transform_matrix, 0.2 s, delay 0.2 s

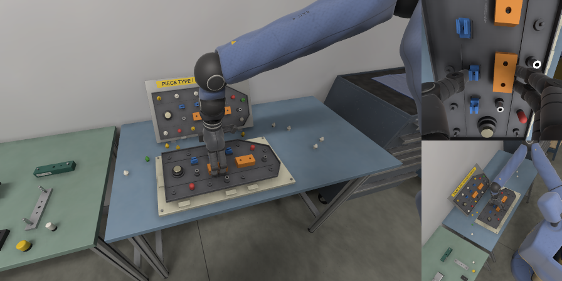R 597 -28 56, 2 -3 -100, -97 -23 -1, 74, tips 0 -49 176, 15 47 178, -15 47 178. Head -2 43. Camera 140 -6 596, 73 -2 -69, -3 -100 0
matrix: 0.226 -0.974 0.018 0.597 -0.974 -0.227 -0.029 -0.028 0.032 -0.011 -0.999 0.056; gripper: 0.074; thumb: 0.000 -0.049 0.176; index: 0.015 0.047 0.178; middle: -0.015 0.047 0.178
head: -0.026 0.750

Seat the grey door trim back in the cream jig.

matrix: 0.227 -0.974 0.017 0.596 -0.973 -0.228 -0.029 -0.026 0.032 -0.010 -0.999 0.057; gripper: 0.059; thumb: 0.000 -0.026 0.172; index: 0.015 0.028 0.175; middle: -0.015 0.029 0.176
